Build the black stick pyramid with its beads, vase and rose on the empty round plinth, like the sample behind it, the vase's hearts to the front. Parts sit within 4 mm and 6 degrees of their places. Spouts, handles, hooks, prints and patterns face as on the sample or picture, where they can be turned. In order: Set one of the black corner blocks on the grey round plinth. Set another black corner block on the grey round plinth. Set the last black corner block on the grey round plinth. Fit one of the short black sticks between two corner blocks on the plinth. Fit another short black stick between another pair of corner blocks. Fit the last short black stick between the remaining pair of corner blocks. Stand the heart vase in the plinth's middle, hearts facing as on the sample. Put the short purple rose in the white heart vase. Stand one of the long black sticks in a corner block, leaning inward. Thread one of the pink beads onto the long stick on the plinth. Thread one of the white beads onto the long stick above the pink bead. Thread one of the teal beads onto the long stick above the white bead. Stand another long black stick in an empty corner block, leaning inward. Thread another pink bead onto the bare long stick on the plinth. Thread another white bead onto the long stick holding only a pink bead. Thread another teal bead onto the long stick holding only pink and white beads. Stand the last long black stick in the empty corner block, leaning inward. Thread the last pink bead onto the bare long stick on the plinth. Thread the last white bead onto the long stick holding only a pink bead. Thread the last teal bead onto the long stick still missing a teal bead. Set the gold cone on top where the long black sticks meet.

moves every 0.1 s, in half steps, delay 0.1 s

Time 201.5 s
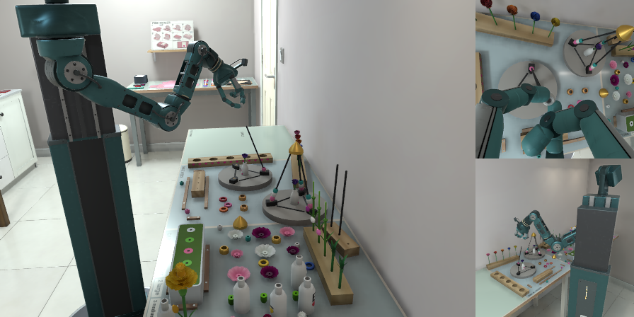C521 R503579590549583473454499411017t500484647i482489599m488507653e436584563

R500524500e501528502
hold
hold
hold
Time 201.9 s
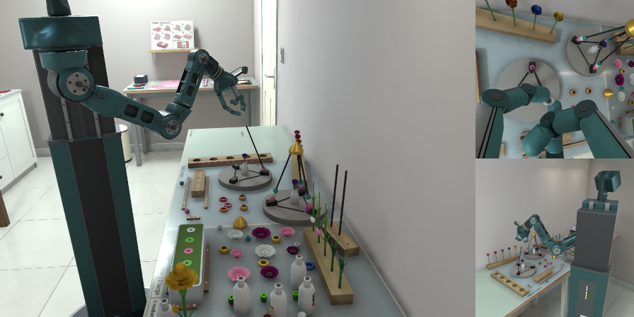C521 R503585590549583473454499411017t500484647i482489599m488507653e436590564

hold
hold
R500502500
R500504500
R500506500
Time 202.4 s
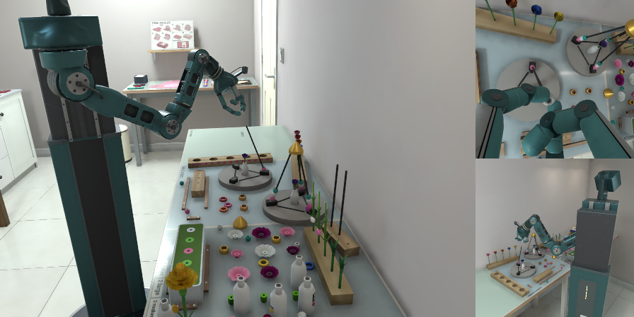C521 R503585590549583473454498411017t500484647i482489599m488507653e436590564

R502510499502500499500
R503512498
R503512498501500497500
R503510501
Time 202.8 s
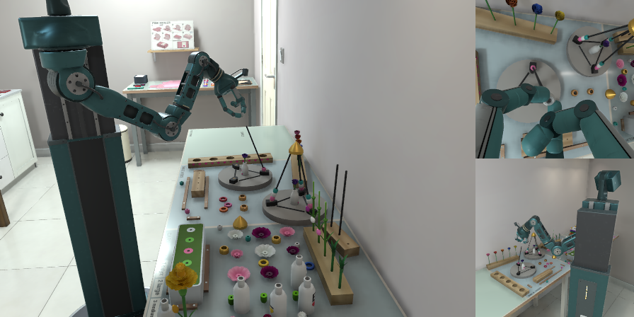C521 R504587590550583474454499411017t500484647i482489599m488507653e436591563

R501510502
R503512501500498500500
R502512499
R502510499502500499500
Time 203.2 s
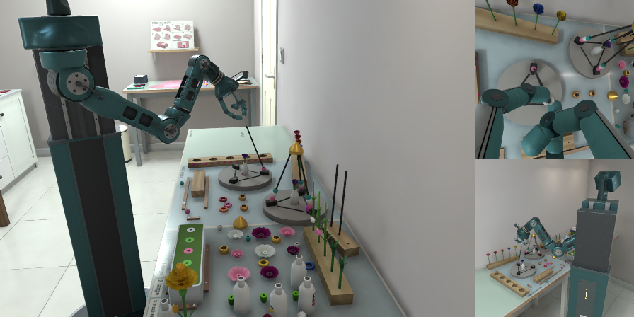C521 R504590590550582474455500411017t500484647i482489599m488507653e435593562

R503510501501500497500
R504510500
R502510499
R502512499502500499500
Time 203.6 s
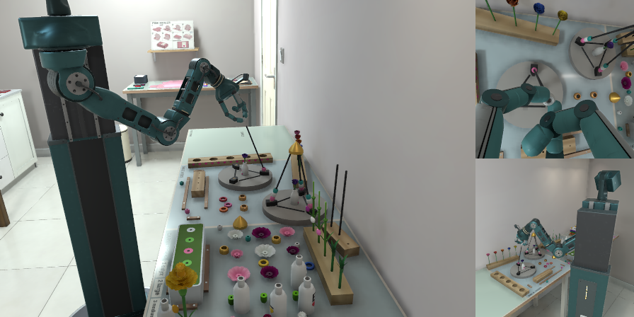C521 R505592590551582475455501411017t500484647i482489599m488507653e434595561

R502512499
R502510499
R503510501
R504510500501500497500
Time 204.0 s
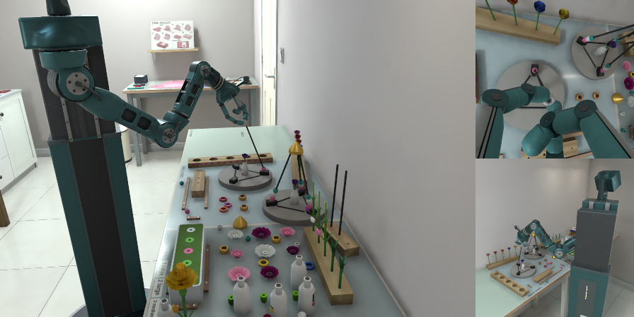C521 R506594590552582475455502411017t500484647i482489599m488507653e433596560

R504510500
R502512499
R502512499
R504510500
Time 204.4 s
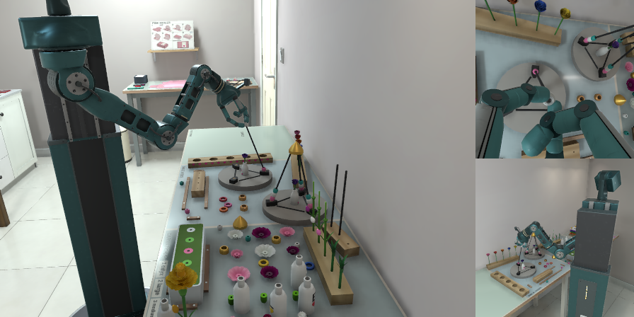C521 R506597590553581475455502411017t500484647i482489599m488507653e432598559

R504510500
R503508501
R502506499
R502504499
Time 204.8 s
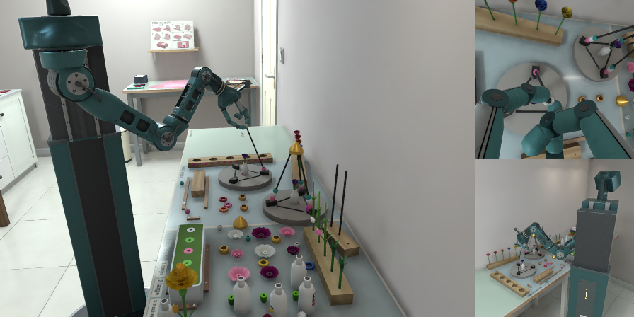C521 R507599590553581475455502411017t500484647i482489599m488507653e432598558

hold
hold
R503508498504498503500
R505516497508496507500
R507514496514494513500
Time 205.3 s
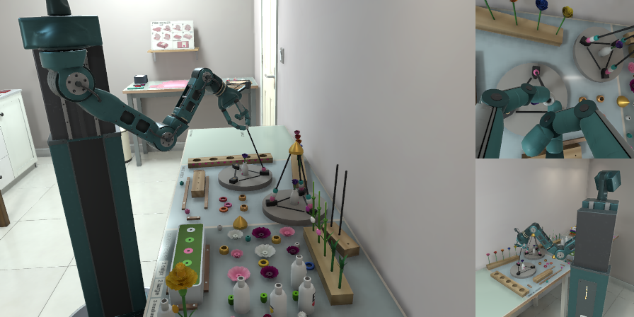C521 R508600590552582477455503411017t500484647i482489599m488507653e432599558

R505506497519492517500
R504502495521492518500
R504502495520492516500
R504502495519492517500
